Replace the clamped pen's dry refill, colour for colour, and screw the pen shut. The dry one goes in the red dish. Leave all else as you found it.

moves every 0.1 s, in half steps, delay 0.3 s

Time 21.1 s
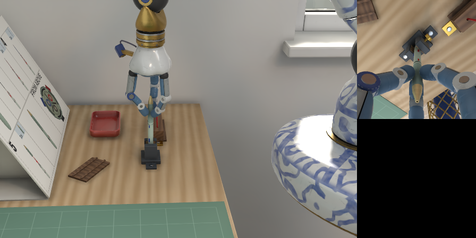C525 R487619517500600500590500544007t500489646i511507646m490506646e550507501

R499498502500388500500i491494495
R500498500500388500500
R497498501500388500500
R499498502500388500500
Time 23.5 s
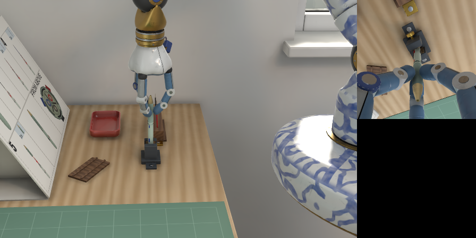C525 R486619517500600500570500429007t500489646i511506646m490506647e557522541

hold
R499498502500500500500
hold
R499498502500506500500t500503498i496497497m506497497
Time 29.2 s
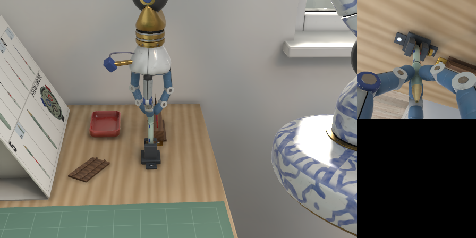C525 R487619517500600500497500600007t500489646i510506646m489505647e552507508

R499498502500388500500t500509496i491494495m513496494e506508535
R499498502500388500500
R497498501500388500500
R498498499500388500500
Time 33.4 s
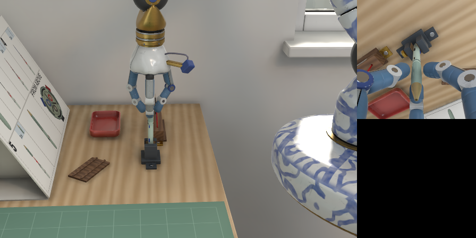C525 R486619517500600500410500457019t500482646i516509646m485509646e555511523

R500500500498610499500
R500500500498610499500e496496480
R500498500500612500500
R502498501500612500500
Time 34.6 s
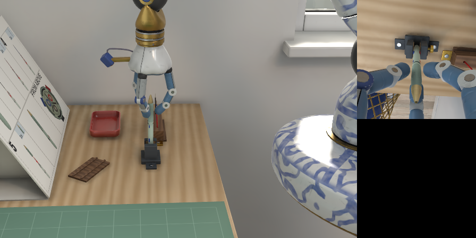C525 R486619517500600500546500589019t500482646i516509646m485509646e551507505

R500500500500560500500
hold
hold
hold
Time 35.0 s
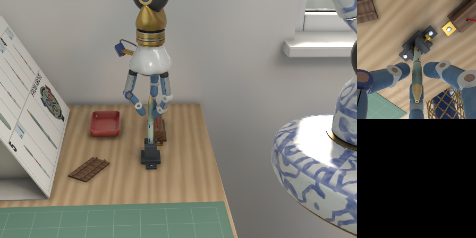C525 R487619517500600500596500528019t500482646i516509646m485509646e550507500

Rt500504500i496498500m504498500
hold
Rt500504500i496498500m504498500
Rt500504500i496498500m504497500
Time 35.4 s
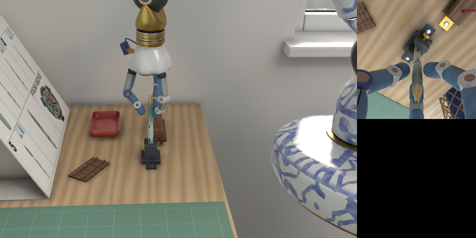C525 R487619517500600500598500519019t500482646i516509646m485509646e550507500

Rt500504500i496498500m504497500
Rt500504500i499500500m500499500
Rt500501499i497498498m503498498
Rt500504497i493496495m508496495
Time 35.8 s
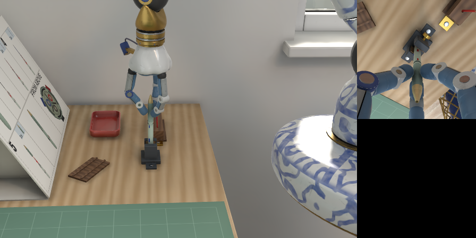C525 R487619517500600500598500519010t500488646i512507647m488507647e550507500

Rt500507496i488493493m512493493
Rt500508496
R500498500500470500500
R500498500500426500500m511494494
R499498502502396501500
R500498500502388501500
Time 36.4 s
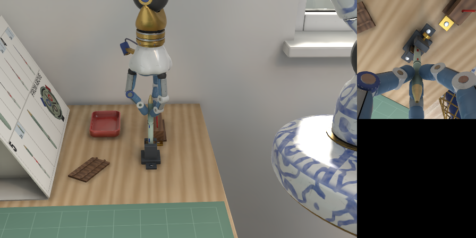C525 R487619517500600500598500519007t500489646i511506646m490506646e550507500

R500498500500386500500
R500498500500386500500
R499498502500388500500e507502531
R499498502500388500500i491493495m512496494
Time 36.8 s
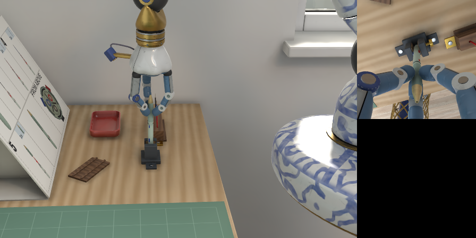C525 R487619517500600501564500577007t500489646i510506646m489505646e551507503

R499498502500388500500
R500498500500388500500
R500498500500386500500
R499498502500386500500
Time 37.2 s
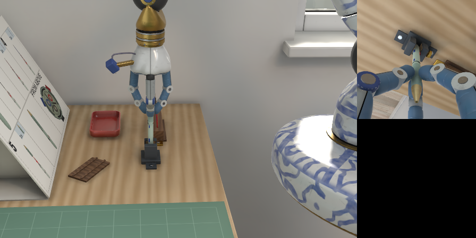C525 R487619517500600500485500599007t500489646i509506646m489505646e553507510

R499498502501388498500e504510535
R497498501501388498500
R497498501500386500500
R500498500500386500500
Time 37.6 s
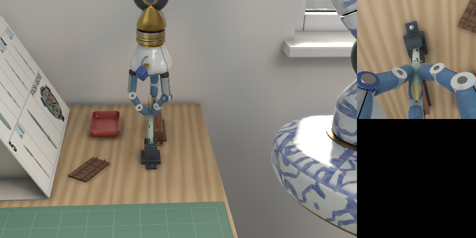C525 R487619517500600500416500554007t500488646i510506646m489505646e554508515

R500498500500388500500
R500498500500388500500
R500498500501386498500e505518539
R500500500501386498500
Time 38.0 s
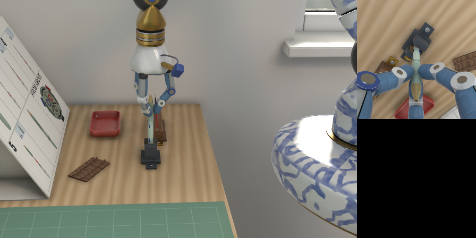C525 R487618517500600500404500472007t500488646i511505646m490505646e555510522

R499498502500388500500
R500498500500388500500
R500498500501388498500
R500496500500386500500
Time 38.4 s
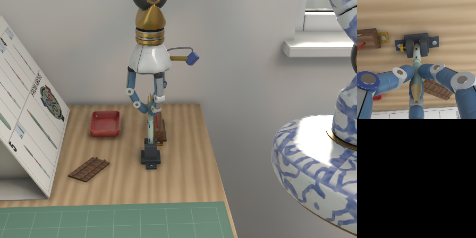C525 R487618517500600500458500409007t500488646i511505646m490506646e556514530

R500494500500386500500e507526538
R502496501500388500500
R500498500500416500500
R500500500500462500500
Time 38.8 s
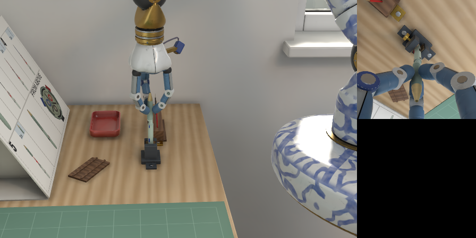C525 R486617517500600500540500408007t500488646i511505647m490506646e557518537

hold
hold
R500482500i489495494m510495495
R500464500
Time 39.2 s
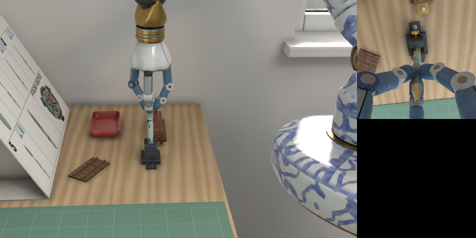C525 R486617517500600500584500446007t500488646i511505647m490506646e558522542

R501454498
R501454498
R500460500
R499466502
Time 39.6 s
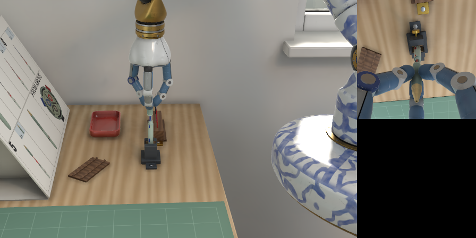C525 R486613517500600500584500446007t500489646i510506646m490506647e559521542

R502482501
hold
hold
hold
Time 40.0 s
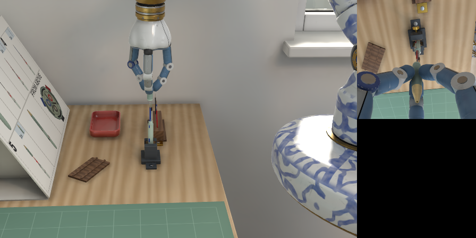C525 R486604517500600500584500446007t500489646i510506646m490506647e561518540

R507500471500518500500
R517500440500538500500
R523500419501554498500
R526504410500562500500e495470450
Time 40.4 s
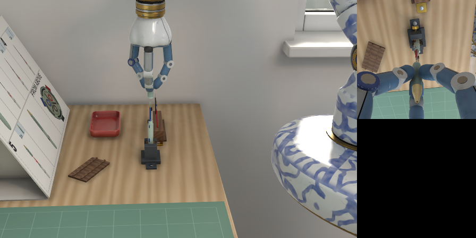C525 R487604516500600500583500444007t500489646i510506646m490506647e562517540

R525520412500560500500
R525540420498554499500
R518564443498540499500
R511582464498526499500
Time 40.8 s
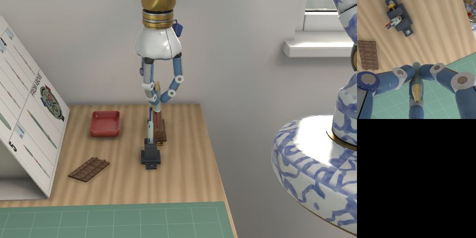C525 R492605498500600501554501416007t500489646i510506646m490506647e561511530

R506588481498514499500
R503588490
R502584494499504502500
R502578494
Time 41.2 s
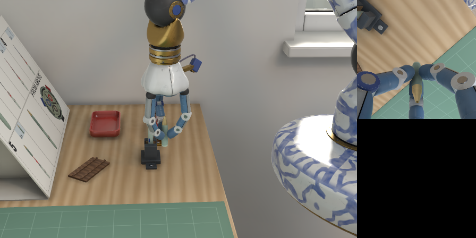C525 R495620487501600500530500405007t500489646i510506646m490506647e554512524

R501558496499502502500
R500534500
R500520500
R500516500
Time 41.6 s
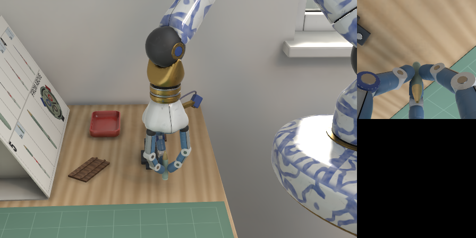C525 R496638486501600500528499404007t500489646i510506646m490506647e544519523

hold
hold
R500504500
hold
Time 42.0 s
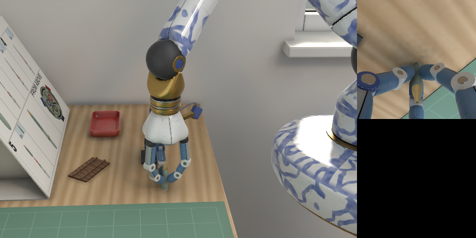C525 R496642486501600499527499404007t500489646i510506646m490506647e541522523

R500504500
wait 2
Rt500506497i493495496m508496496
Rt500502499i497498499m503498499
Rt500499500i500501500m499500500
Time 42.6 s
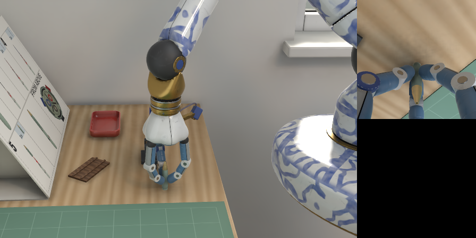C525 R496642486500600499527499404007t500489646i511506646m490506647e541522523

Rt500499500i501501500m499501500
Rt500498500i501501500m498501500
Rt500498500i502501500m498501500
Rt500496500i503502500m497502500
Rt500497500m497502500
hold
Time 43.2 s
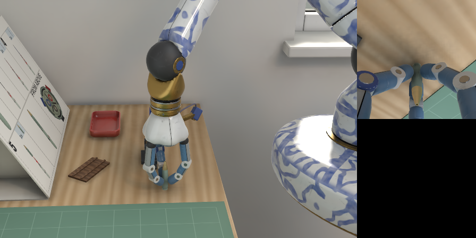C525 R496643486501600499527499404011t500487646i512507647m488507647e541522523

Rt500499500
R500494500t500499500
R500470500i501500500
R500440500
R501420503500502500500
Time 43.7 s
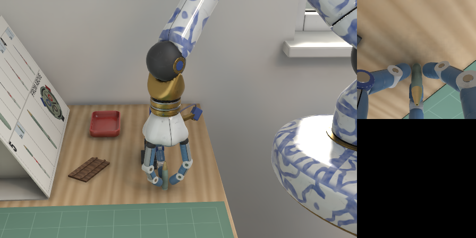C525 R496643486501600499527499404018t500483646i515509647m485508647e541522523

R497414510500506500500e546464506
R490416531501520498500e548468509
R483420553501536498500e546472508
R479428567500546500500
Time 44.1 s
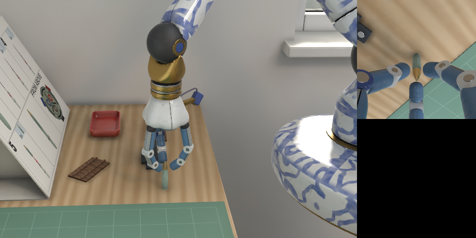C525 R496632486500600500527500404019t500483646i516509647m485509647e547516523

R477436574500550500500
R475458580501554498500
R474480582501554498500
R477494574500548500500
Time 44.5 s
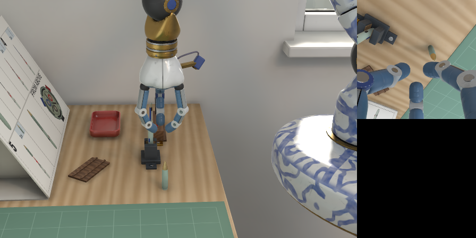C525 R492615496500600500504500400019t500483646i516509647m485509647e557510524

R484502558502538501500
R492502533502522501500
hold
hold
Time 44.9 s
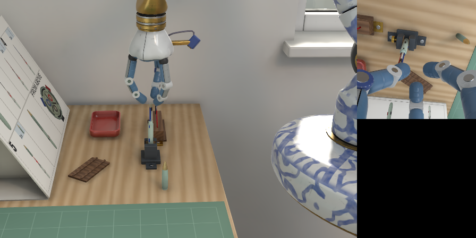C525 R487609513501600499466500406019t500483646i516509647m485509647e559510526

hold
R500522500
R500542500
R500546500
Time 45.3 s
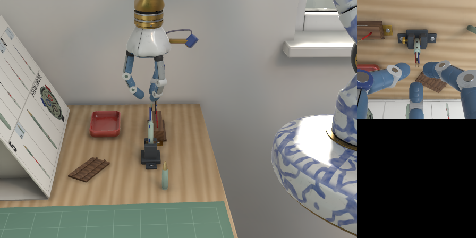C525 R486609517500600500457500410019t500483646i516509647m485509647e559510527

R501538498
R501522498
R500508500
hold
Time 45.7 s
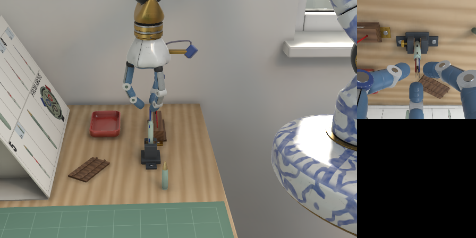C525 R486616517501600500457500410019t500483646i516509647m485509647e556513528

hold
hold
R502498501
hold
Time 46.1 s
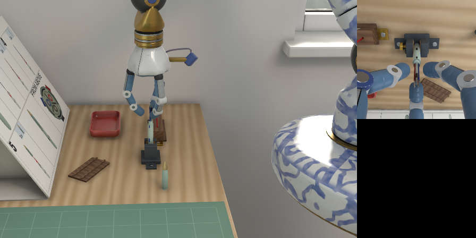C525 R486619517500600500457500410019t500483646i516509647m485509647e555514529

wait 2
Rt500506501i495498500m505497500
hold
Rt500506501i495497500
Rt500505500i494496499
Ri494496498
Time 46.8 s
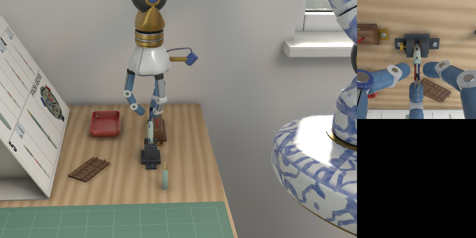C525 R486619517500600500457500410017t500484646i515508647m485508647e555514528

hold
Rt500503499i493496498
Rt500504498i493496497
Rt500506497i492496497
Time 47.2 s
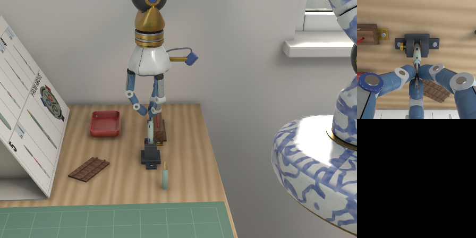C525 R486619517500600500457500410005t500490647i509505647m489506647e555514528

Rt500506496i491494495
Rt500507496i491494494
Rt500507496i492493495
Ri492492494
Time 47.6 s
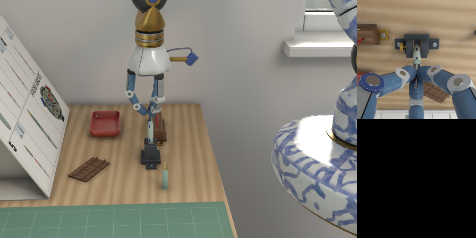C525 R486619517500600500457500410003t500491647i507505647m490506647e555514528

R500494500i493491494
R500490500t500506497i494490494
R500484500
R502482501t500506498i494490494
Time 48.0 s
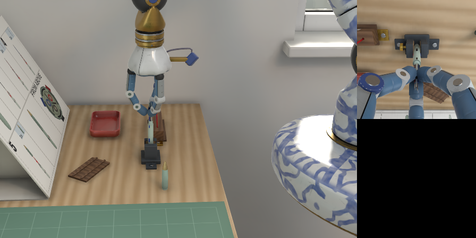C525 R486619517500600500457500410002t500492646i506505647m490506647e555514529

R502484501i493491494
R502484501
R504484501
R504486501
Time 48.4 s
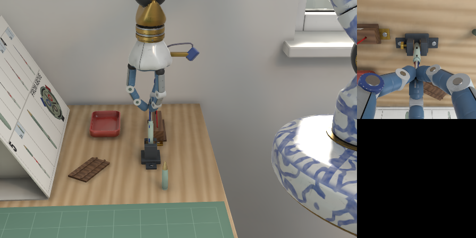C525 R487616517500600500457500410002t500491647i507503646m490506647e557512528

hold
R500498500
hold
hold
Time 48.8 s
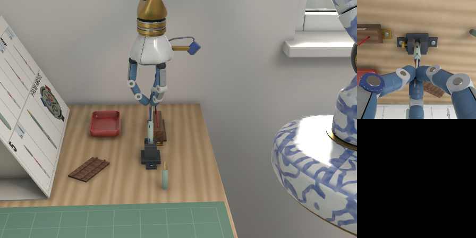C525 R487613517500600500457500410002t500491647i506503646m490506647e558511527

R500492500t500501499i501501501m505498500
R500482500
R501464498m505497499
R503448499t500503499i497498499m502499499
R503438499t500506497i493496495m505497496
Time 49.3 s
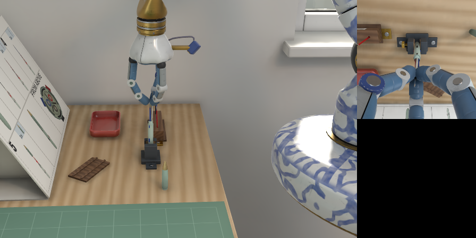C525 R487612517500600500457500410002t500491647i507503646m490505647e559511527

R497434503502500501500t500508496i490494493m508495494e519486491
R480456525510498501500i491494494
R462486547521494500500m505497497
R449520562529492501500i493493496
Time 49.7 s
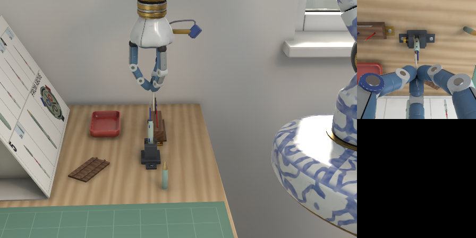C525 R487602517500600500457500410001t500492647i507505647m494504647e563507524

R444546566533492502500
R443558570534492500500
R443562570534492500500
R443562570535490501500
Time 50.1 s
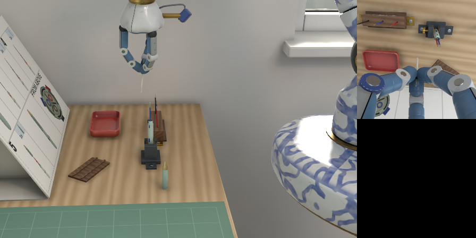C525 R480598526499599513460512409000t500492646i506505646m495503645e558509524

R443562568535490502500
R444568566533492502500i493492495m505498498
R449570562532492499500
R463568545525494499500e453562496
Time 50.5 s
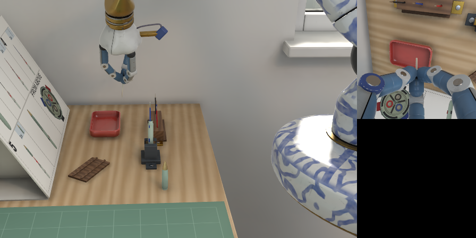C525 R468611542499593536466534412000t500492646i506505646m495503645e544520524

R477558526516496503500
R490536513508498502500
R497514503
Rt500506497i495492495m503499498
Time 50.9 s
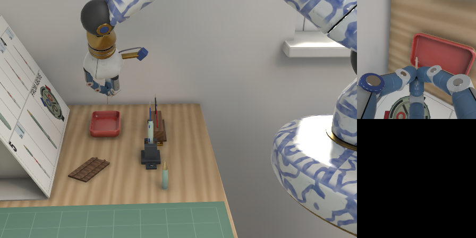C525 R458625554497584554471551419000t500492647i506504646m495503645e532534523

Rt500505498i496493496m502500499
R500502500
R503512499502500501500i495493496
R504520499t500506497m502499499
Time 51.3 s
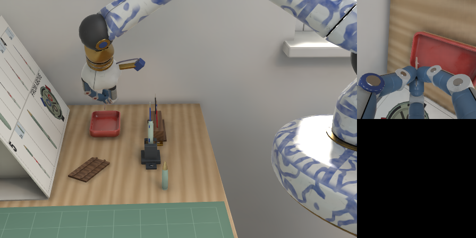C525 R456629556496582557471554421000t500492647i506504646m495503645e530537523

R505524497
R503524497
R501514498
hold
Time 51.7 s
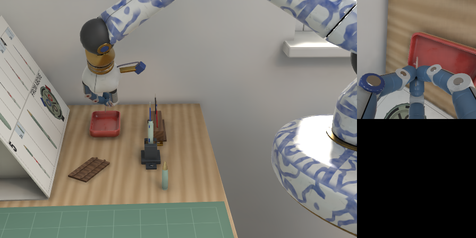C525 R457632556496581558471554421000t500492647i507504646m495503645e530538523

hold
Rt500504498i496495497m501499499
Rt500501499i498498499m501500500
Rt500499500i501500500m499500500
Rt500499500i501501500m499501500
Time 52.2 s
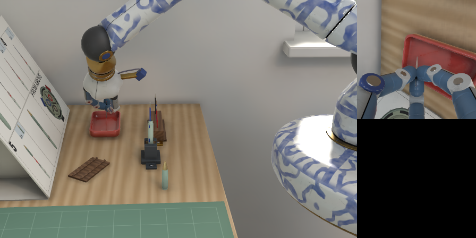C525 R457635556496582558471554421000t500492647i507504646m495503646e529539523

Rt500498500i502501500m498501500
Rt500498500i502501500m497502500
Rt500494500i505502500m495503501
Rt500494500i506503500m493504501
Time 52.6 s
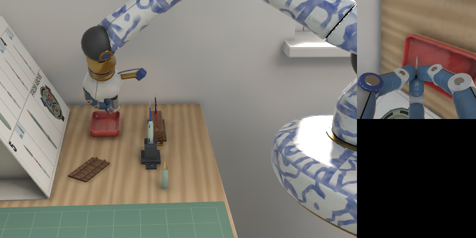C525 R457635556496582558471554421001t500490647i508505647m494503646e529539523

hold
Rm496502500
Ri501501500
hold
